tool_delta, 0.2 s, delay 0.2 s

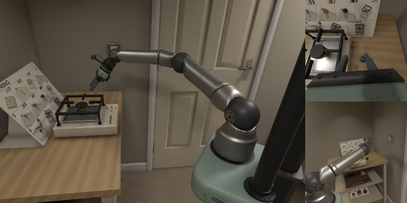R -326 435 1022, -62 77 -15, -24 0 97, 52. Base. Camera 582, 2 45 89, 100 -4 0

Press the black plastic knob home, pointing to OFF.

R449530553504514496500 B500500500
